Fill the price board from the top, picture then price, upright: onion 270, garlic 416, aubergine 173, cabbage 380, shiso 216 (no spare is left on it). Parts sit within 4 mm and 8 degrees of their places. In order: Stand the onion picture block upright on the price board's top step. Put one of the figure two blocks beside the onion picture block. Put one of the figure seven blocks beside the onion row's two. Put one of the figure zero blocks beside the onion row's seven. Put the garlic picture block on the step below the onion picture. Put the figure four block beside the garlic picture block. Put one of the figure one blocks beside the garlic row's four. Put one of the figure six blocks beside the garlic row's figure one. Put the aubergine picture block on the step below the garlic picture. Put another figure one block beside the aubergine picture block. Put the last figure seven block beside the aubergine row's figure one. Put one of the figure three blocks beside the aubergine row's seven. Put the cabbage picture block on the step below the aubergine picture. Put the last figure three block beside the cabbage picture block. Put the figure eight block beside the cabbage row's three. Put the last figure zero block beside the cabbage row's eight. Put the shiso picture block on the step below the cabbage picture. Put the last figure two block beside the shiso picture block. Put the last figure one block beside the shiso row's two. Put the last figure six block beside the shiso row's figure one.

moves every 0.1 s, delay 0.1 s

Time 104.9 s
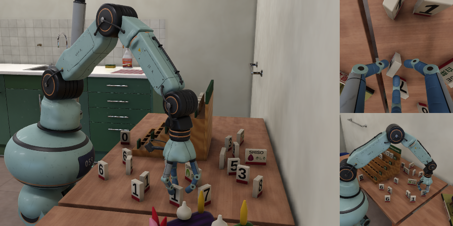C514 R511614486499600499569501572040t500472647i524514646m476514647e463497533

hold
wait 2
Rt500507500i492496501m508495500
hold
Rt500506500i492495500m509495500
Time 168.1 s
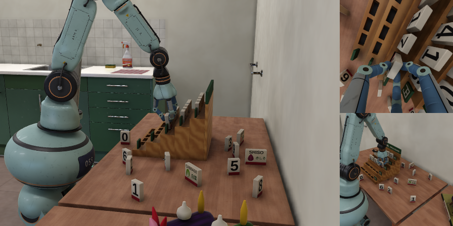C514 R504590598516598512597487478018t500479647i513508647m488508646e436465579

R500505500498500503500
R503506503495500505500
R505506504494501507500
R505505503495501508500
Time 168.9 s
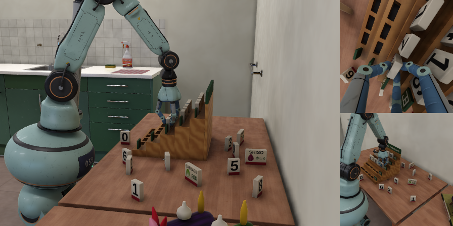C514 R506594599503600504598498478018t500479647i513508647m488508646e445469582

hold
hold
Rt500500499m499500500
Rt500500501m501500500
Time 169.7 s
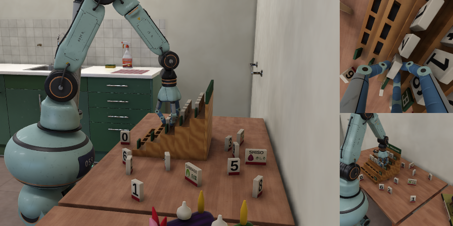C514 R505594599503600504598498478024t500475647i515510647m486510646e445469582

R500490500t500495499
R500483499m495502500
R499476493500498500500t500502500
R499472485499495500500
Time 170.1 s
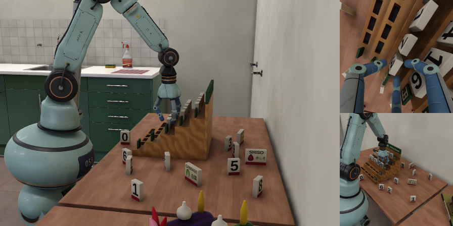C514 R505588598503600504598498479045t500468646i526515647m474515647e440466581

R503473470499491500500
R507478458499487500500
R512485450499486501500
R517493449498486501500
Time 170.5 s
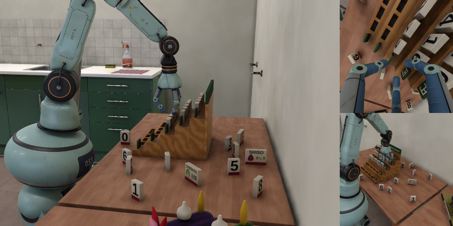C514 R507577581503600504600497496044t500470646i526515647m474515647e435464577

R519501449498486500500
R519507449498486500500
R517512450498486500500
R517517452498487500500
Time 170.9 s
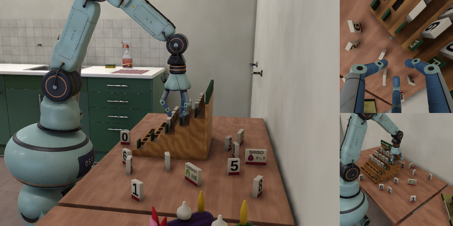C514 R514578561502600503599498515044t500470646i526515647m474515647e443468571

R516522453498488500500
R515527455498488500500
R514531456498488500500
R513532459499488500500
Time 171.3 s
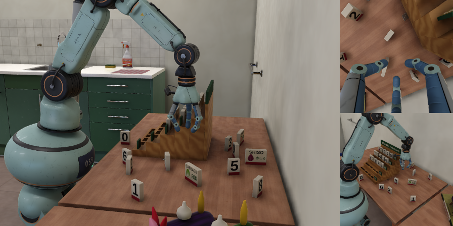C514 R521588541501600501594499533044t500470646i526515647m474515647e455476563

R512533463499489500500
R510530469499492500500
R507523478499494500500
R504515485499496500500
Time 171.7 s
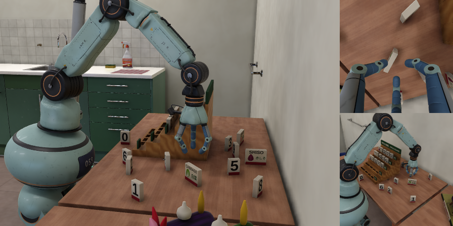C514 R525601526500600501589500546044t500470646i526515647m474515647e464485554

R502508493
hold
hold
hold
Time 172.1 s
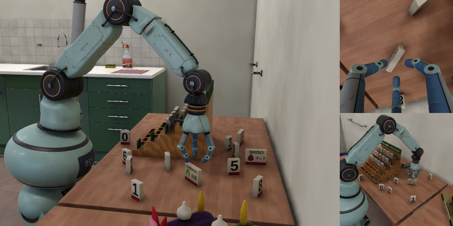C514 R526604523500600500587500549044t500470646i526515647m474515647e465487553

hold
R500507500499500500500
R501514500
R501520501
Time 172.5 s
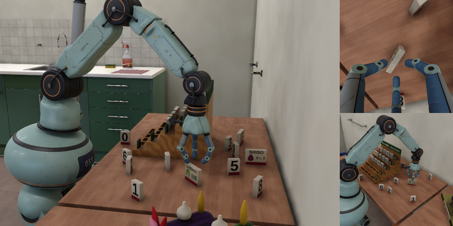C514 R526607523499600499587501549044t500470646i526515647m474515647e467488553

R501521500
R500519500
R500513500
R500507500
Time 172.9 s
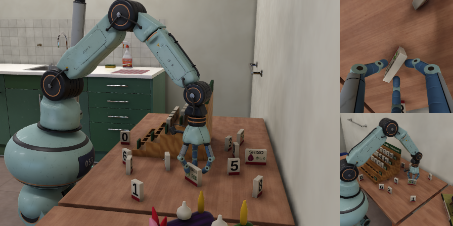C514 R526615523499600499587501549044t500470646i526515647m474515647e470492551

R500502500
hold
hold
Rt500509500i491495500m509495500
Ri492495501m508495501
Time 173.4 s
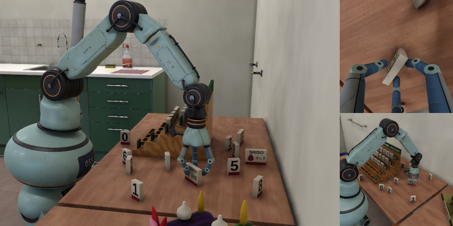C514 R526615523500600499587501549036t500474647i523513647m477513647e470492551

Ri492495501m508495501
Rt500503500i492496500m508495500
Ri494497499
hold
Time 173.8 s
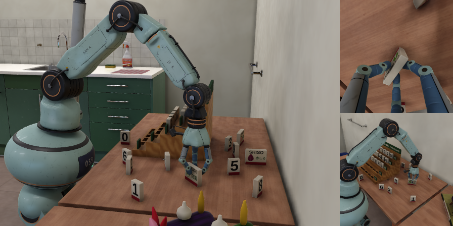C514 R526615523500600499587501549023t500478647i515509648m484509648e470492551

Rt500502500m505497498
Rt500503499i497498498m506497496
Rt500504499i496497498m506496496
Rt500505498i496496498m506495495
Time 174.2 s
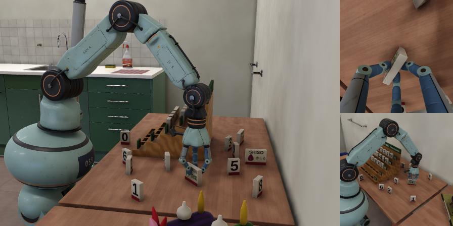C514 R526615523500600499587501549019t500478647i513508646m487508646e470492551

Rt500506498
Rt500507497i499498499m504494497
R500499500
R500492500
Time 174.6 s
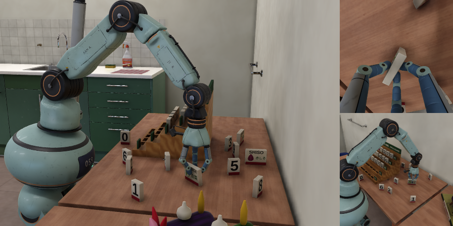C514 R526615523500600499587501549018t500479647i513507646m488508645e470492551

R499483501
R497476507500502500500
R493472515501505502500
R489468526502509503500
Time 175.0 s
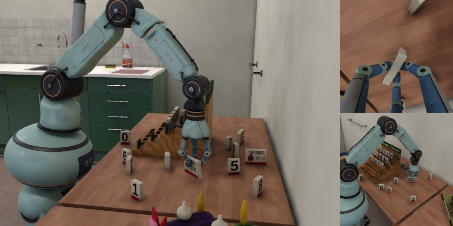C514 R525606527499600500589501546018t500479647i513507646m488508645e465487554

R485466534502511503500
R483467538502512503500
R483468540502513504500
R484470541502513504500
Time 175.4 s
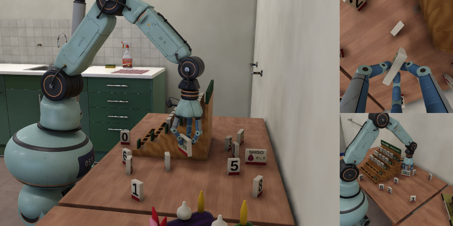C514 R518591543495600503596504529018t500479647i513507646m488508645e456476563

R485471543502512503500
R486474544501512503500
R487477545501511503500
R488480548501511502500
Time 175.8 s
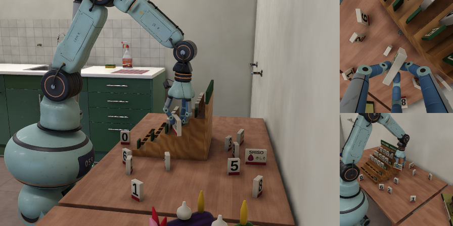C514 R512580562492600505599507512018t500479647i513507646m488508645e446469571

R490484550500511502500
R491488552500510501500
R493492553500509500500
R493495553499507499500
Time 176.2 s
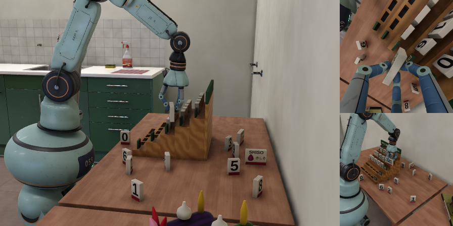C514 R508574584492600505600508497018t500479647i513507646m488508645e439466577

R492496554499507499500
R491497553499506498500
R490499552499505497500
R489503553500505497500
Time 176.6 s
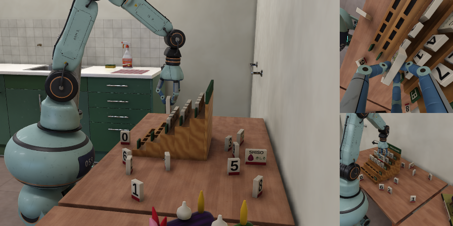C514 R504573607496600503599505487018t500479647i513507646m488508645e437465582

R489507552500505497500
R490512550500504496500
R491518549501503496500
R493524548502503496500
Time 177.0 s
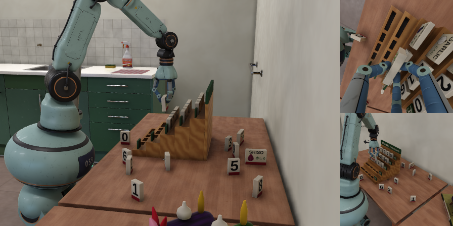C514 R500578629502600502598499481018t500479647i513507646m488508645e439467589

R495528544502502495500
R497530536501501495500
R497530529501501497500
R498525517501501498500
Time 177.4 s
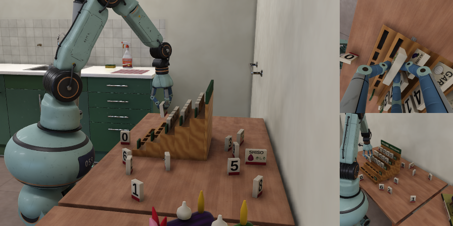C514 R499592646508600503597493478018t500479647i513507646m488508645e445471600

R500518506
R500510501
hold
hold
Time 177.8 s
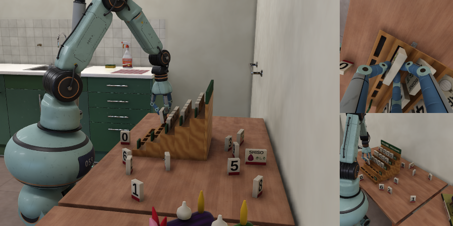C514 R499596647509600504597492478018t500479647i513507646m488508645e447473602

hold
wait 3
R501502500502499501500
R502504500504499501500
R502505499
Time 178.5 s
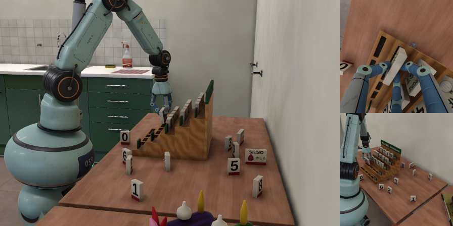C514 R499597647508599507597494478018t500479647i513507646m488508645e448474602

R501505499501500500500
R498506499
R497505498
R497504498
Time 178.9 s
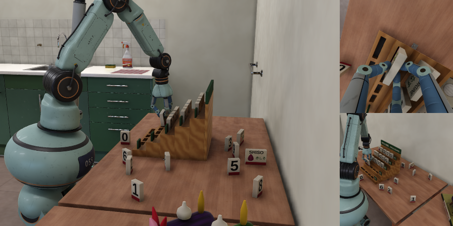C514 R499599647508599507597494479018t500479647i513507646m488508645e449474602

R498504498
R500505500499500503500
R503506501498500505500
R505506502497500507500
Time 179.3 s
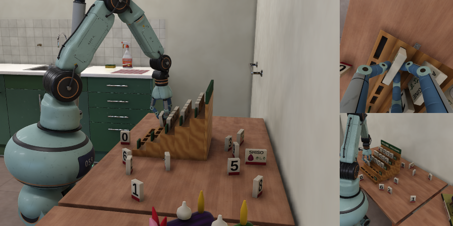C514 R499601646504600506598498479018t500479647i513507646m488508645e451476603

R505505502498501507500
R503504501499500505500
R501502500
R500501500500500501500
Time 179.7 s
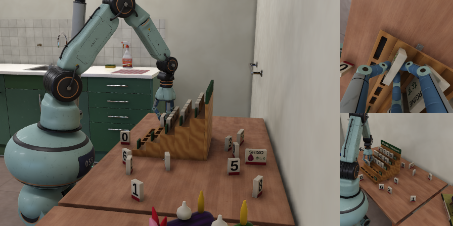C514 R500603647496600504598504478018t500479647i513508646m488508645e455479605

R500500500
hold
hold
Rt500501500i500500501m499500501
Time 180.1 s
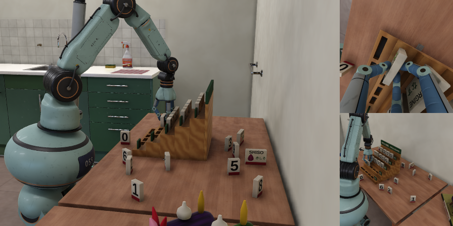C514 R500603647496600504597505478018t500479647i513508646m488508645e455479605

Rt500499500i500499500m501500500
Rt500498500i502501500m498501500
Rt500496499i504502499m496501499
Rt500492500i511506500m490505500
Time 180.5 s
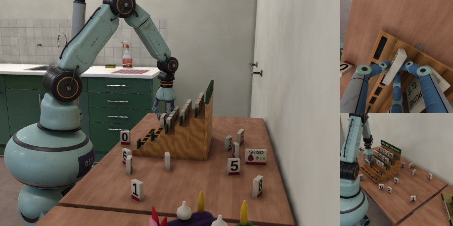C514 R500603647496600504597505478022t500476647i514509646m486509646e455479605

Rt500494500m490505501
Rt500498500
hold
hold
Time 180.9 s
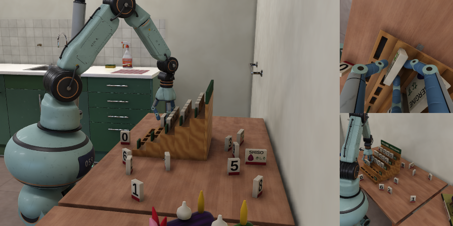C514 R500603647496600504597505478040t500472647i524514646m476514646e455479605

Rm499500500
hold
R499499500
R499494500
R500487500
R500477499
R500466496
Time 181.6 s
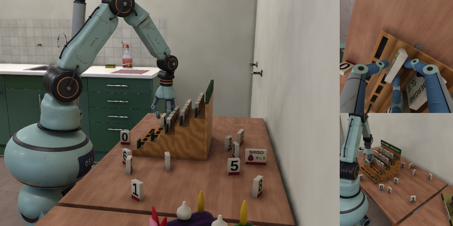C514 R500599647496600504597505478040t500472647i524514646m476514646e452477603

R504459491500501499500
R512456486500502499500
R522458483500503499500
R530462481500503499500
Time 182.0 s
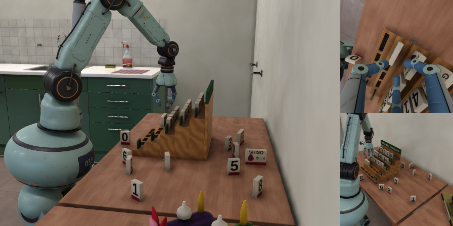C514 R503581642497600505597504476040t500472647i524514646m476514646e445471596

R536466480500503499500
R538469480500503500500
R539470480500503500500
R539471480500504499500
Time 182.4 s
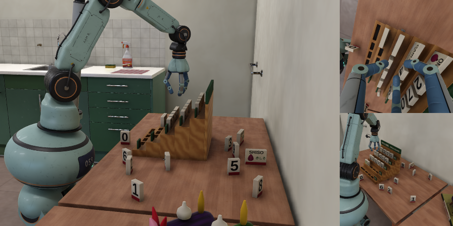C514 R518566633498600505596503471040t500472647i524514646m476514646e448472592

R540472480500504498500
R541474480500504499500
R543478479500504499500
R544483477500504499500
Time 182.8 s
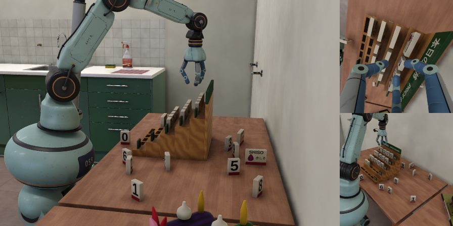C514 R536554624500600506594502466040t500472647i524514646m476514646e457477591

R546490477500504498500
R547498477500504498500
R544510477500504499500
R541523478499504499500
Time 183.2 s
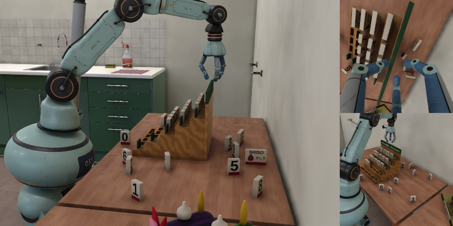C514 R555550614502600506592501460040t500472647i524514646m476514646e472489590

R533534481499503499500
R524542485499503500500
R515547489499503500500
R509551492498502500500
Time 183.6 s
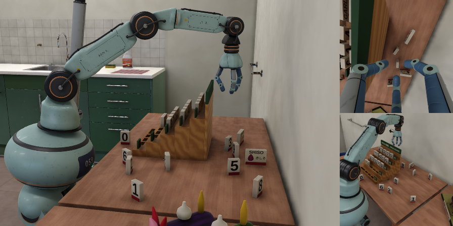C514 R569569605501600505589501455040t500472647i524514646m476514646e482503589

R503552494498502500500
R499553496498502500500
R497549497498501500500
R496546498498501501500
